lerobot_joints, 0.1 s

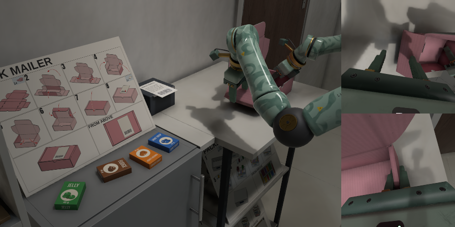R joints 65 31 -76 105 51 -94 100, 574 -111 23, 64 2 -76, 2 -100 0, 9. L joints 52 28 -28 99 103 -127 83, 545 177 84, 16 -34 -93, -4 -94 34, 59. Torso joints 280. Base. Camera 72 1045 542, 58 -65 -49, -75 -66 -1
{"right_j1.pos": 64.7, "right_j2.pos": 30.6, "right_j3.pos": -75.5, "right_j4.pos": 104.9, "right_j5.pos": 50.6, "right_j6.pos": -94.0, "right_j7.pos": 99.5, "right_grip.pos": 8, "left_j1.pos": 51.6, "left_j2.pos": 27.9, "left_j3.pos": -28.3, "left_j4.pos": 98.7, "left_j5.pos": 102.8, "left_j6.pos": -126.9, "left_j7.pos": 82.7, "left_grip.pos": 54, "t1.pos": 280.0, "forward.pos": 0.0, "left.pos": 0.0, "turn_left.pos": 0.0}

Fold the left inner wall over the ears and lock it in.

{"right_j1.pos": 63.6, "right_j2.pos": 30.6, "right_j3.pos": -76.3, "right_j4.pos": 104.5, "right_j5.pos": 46.5, "right_j6.pos": -92.1, "right_j7.pos": 100.2, "right_grip.pos": 6, "left_j1.pos": 50.5, "left_j2.pos": 24.0, "left_j3.pos": -29.0, "left_j4.pos": 102.3, "left_j5.pos": 95.0, "left_j6.pos": -122.8, "left_j7.pos": 82.5, "left_grip.pos": 54, "t1.pos": 279.3, "forward.pos": 0.0, "left.pos": 0.1, "turn_left.pos": 0.0}
